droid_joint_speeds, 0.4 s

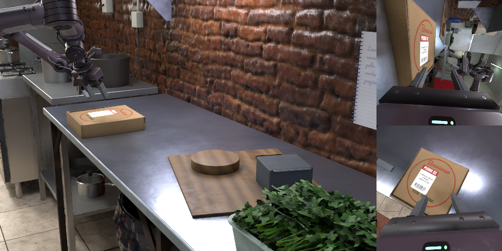R joints 103 33 -109 114 -53 -17 -48, 504 -20 154, 42 29 -86, 58 -82 1, 60. L joints 81 63 -119 84 9 63 -26, 509 186 139, 3 -98 -21, 1 -21 98, 60. Torso joints 808. Base. Camera 121 -1757 519, 39 88 -27, 92 -40 -1

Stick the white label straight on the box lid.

[0.24, 0.54, 0.09, 0.63, -0.49, -0.17, 0.80, 0.45, 0.28, 0.22, -0.07, 0.03, -0.19, 0.22, 0.00, 0.45, 0.000, 0.000, 0.000, 0.000]
